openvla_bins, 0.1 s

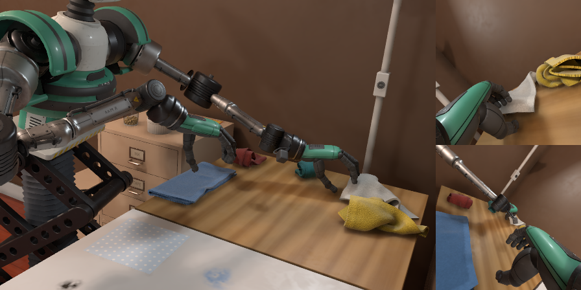R -18 37 1043, 18 89 41, 92 -30 25, 60, tips 15 9 125, 21 84 125, 4 84 125, -12 85 121, -28 87 109. L 329 100 1185, 53 83 20, -84 46 30, 40, tips 15 -19 124, 21 -74 125, 4 -75 125, -13 -75 121, -27 -77 109. Base. Camera 670, 7 -94 -33

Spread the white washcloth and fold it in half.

128 128 128 128 128 128 159 128 128 128 128 128 128 128 128 128 128 128 128 128 128 128 131 129 126 128 128 128 107 128 128 128 128 128 128 128 128 128 128 128 128 128 128 128 128 128 128
